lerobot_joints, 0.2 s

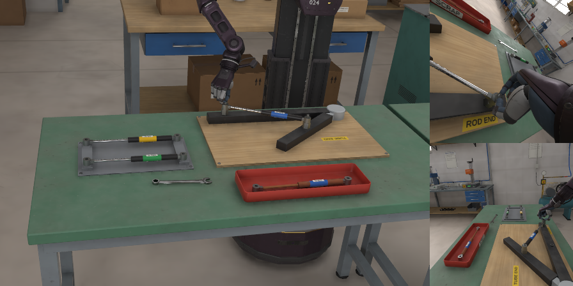R joints 70 75 -111 107 -158 49 -82, 430 -380 69, -1 0 -100, 88 -47 -1, 3, tips 15 27 89, 15 49 90, 6 36 59, -8 34 53, -18 33 48. Torso joints 808. Base. Camera 2119 -576 843, -87 9 -48, 7 100 6
{"j1.pos": 69.8, "j2.pos": 74.9, "j3.pos": -111.3, "j4.pos": 106.9, "j5.pos": -157.5, "j6.pos": 48.7, "j7.pos": -81.6, "grip.pos": 3, "thumb_x.pos": 14.5, "thumb_y.pos": 27.3, "thumb_z.pos": 89.2, "index_x.pos": 15.4, "index_y.pos": 49.0, "index_z.pos": 90.4, "middle_x.pos": 5.6, "middle_y.pos": 36.3, "middle_z.pos": 59.3, "ring_x.pos": -8.0, "ring_y.pos": 33.6, "ring_z.pos": 52.5, "little_x.pos": -17.6, "little_y.pos": 33.1, "little_z.pos": 47.6, "t1.pos": 807.5, "forward.pos": 0.0, "left.pos": 0.0, "turn_left.pos": 0.0}

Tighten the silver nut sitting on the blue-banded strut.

{"j1.pos": 69.0, "j2.pos": 67.0, "j3.pos": -108.4, "j4.pos": 105.7, "j5.pos": -148.5, "j6.pos": 72.5, "j7.pos": -58.3, "grip.pos": 0, "thumb_x.pos": 15.6, "thumb_y.pos": 34.1, "thumb_z.pos": 87.3, "index_x.pos": 16.5, "index_y.pos": 41.1, "index_z.pos": 87.4, "middle_x.pos": 5.6, "middle_y.pos": 36.3, "middle_z.pos": 57.0, "ring_x.pos": -8.0, "ring_y.pos": 33.6, "ring_z.pos": 50.6, "little_x.pos": -17.2, "little_y.pos": 33.1, "little_z.pos": 45.7, "t1.pos": 808.1, "forward.pos": 0.0, "left.pos": -0.1, "turn_left.pos": 0.0}
